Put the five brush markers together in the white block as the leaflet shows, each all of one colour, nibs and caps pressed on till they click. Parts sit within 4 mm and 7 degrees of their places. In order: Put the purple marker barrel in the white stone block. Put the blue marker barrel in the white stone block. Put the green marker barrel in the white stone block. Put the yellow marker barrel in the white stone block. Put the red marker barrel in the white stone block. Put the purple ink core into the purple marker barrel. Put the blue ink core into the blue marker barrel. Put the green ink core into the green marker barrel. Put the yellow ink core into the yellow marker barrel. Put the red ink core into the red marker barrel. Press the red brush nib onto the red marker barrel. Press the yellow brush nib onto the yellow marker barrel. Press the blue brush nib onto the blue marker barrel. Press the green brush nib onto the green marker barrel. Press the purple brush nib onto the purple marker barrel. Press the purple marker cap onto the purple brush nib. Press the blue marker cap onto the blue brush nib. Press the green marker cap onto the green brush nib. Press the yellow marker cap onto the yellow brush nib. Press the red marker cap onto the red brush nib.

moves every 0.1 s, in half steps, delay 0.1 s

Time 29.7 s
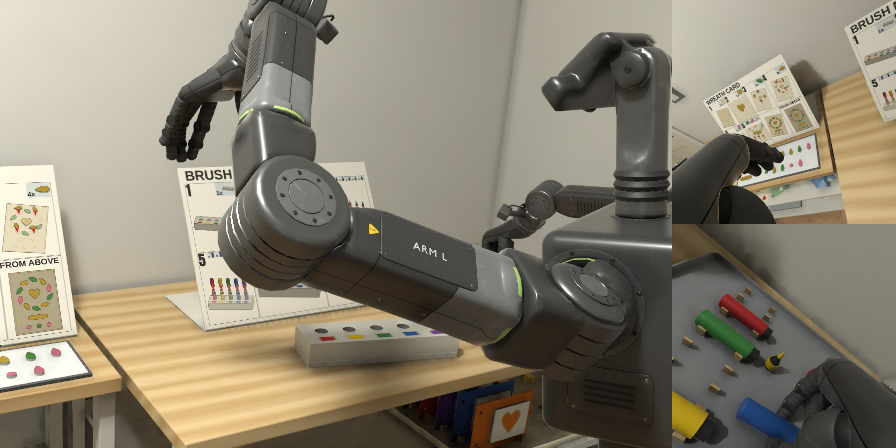C515 R597630671500600500444500583005t515533624i516561625m506545563r490542556l478542551e670570601 L465544491500600500582500443096t515512623i521394624m504394625r487393622l472396602e490544415

R500504498
hold
R500496498
hold
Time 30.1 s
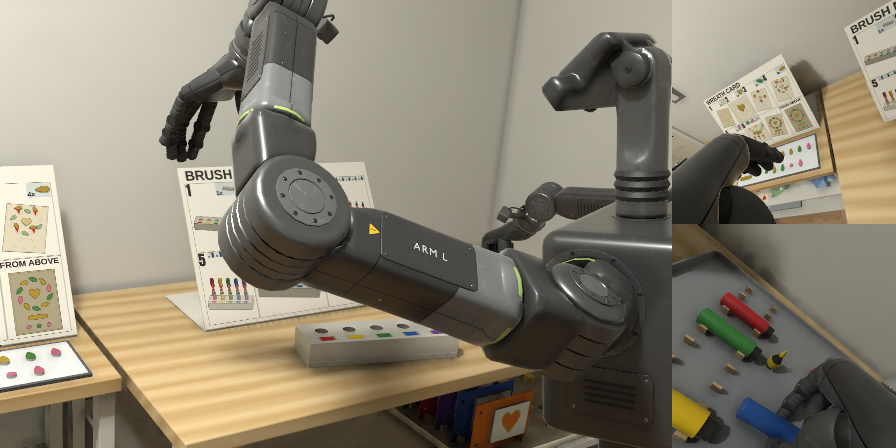C515 R597630671499600500444499583005t515533624i516561625m506545563r490542556l478542551e670570601 L465544491500600500582500443096t515512623i521394624m504394625r487393622l472396602e490544415

hold
hold
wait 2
Rt502511497i501489497
Rt500502500i500498500
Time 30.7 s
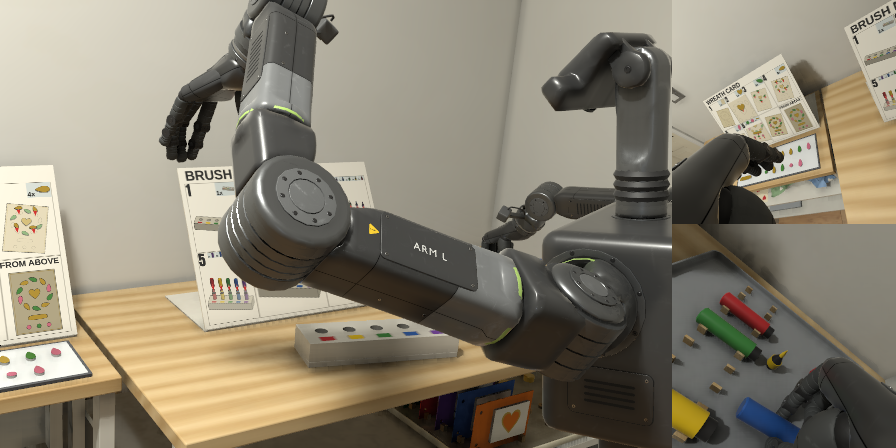C515 R597630671500600500444500583005t515533624i516561625m506545563r490542556l478542551e670570601 L465544491500600500582500443096t515512623i521394624m504394625r487393622l472396602e490544415

Rt500499500i500501500
R500496498t500499500i500501500
Rt500499499i500502499
Rt500498500i500502500
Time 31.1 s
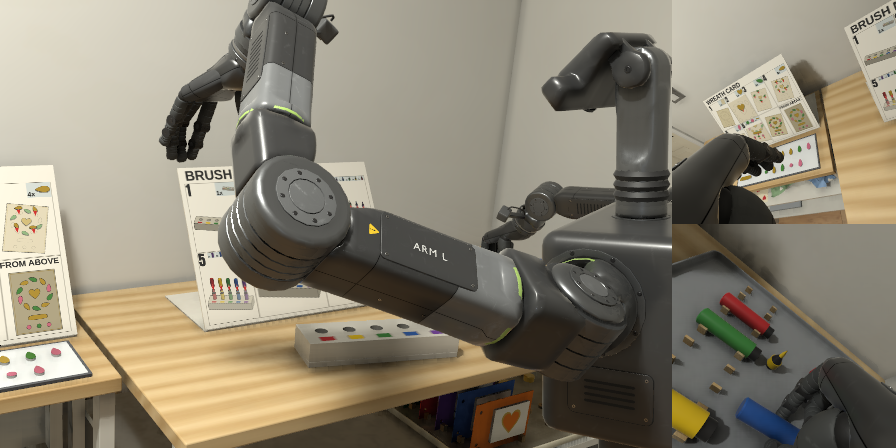C515 R597630671500600500444500583009t515530624i516564626m506545563r490542556l478542551e670570601 L465544491500600500582500443096t515512623i521394624m504394625r487393622l472396602e490544415

Rt500493500i500507500m500500502r500499502l500499502
Ri499506500m500499507r500499503l500499503
Ri499504500m500498508r500498507l501498506
Rm500499507r500499506l501499503
